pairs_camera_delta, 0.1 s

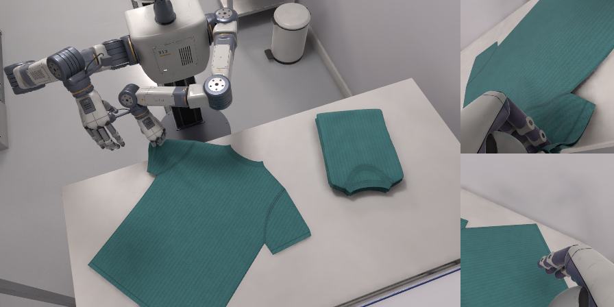R -334 -78 1071, 27 36 89, 25 87 -42, 96, tips 15 -12 123, 21 106 124, 4 106 125, -13 107 122, -28 104 102. L -300 -40 1442, 4 46 89, -63 -68 38, 0, tips 16 -35 124, 22 -49 125, 3 -46 125, -12 -47 122, -27 -49 109. Base. Camera 1333, -4 -46 -89

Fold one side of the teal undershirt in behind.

R: position x=+24 y=+7 z=+2 rotation rx=+5.7 ry=+10.1 rz=-1.3 | L: position x=+0 y=+0 z=+0 rotation rx=+0.1 ry=-0.1 rz=+0.0 thumb thumb_x=+5 thumb_y=-38 thumb_z=-20 index index_x=-4 index_y=+22 index_z=-12 middle middle_x=+3 middle_y=+9 middle_z=-6 little little_x=-1 little_y=-1 little_z=+0 | base forward=+0 left=+0 turn_left=+0.0
